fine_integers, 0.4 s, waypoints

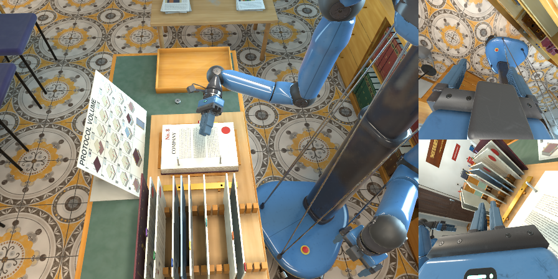R 447 -282 209, 61 74 -28, 39 -59 -70, 13. L 269 281 167, 0 0 -100, 0 -100 0, 94. Base. Camera 743 282 1105, -27 -49 -83, -88 48 1
44723,-28171,20876,-19763,-551,-9784,1255,26939,28125,16664,31414,9,11,9400,0,0,0

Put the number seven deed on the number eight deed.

49803,-18524,25245,-20989,-5658,-9937,1255,26939,28116,16673,31409,9,17,9400,-1,-14,-1
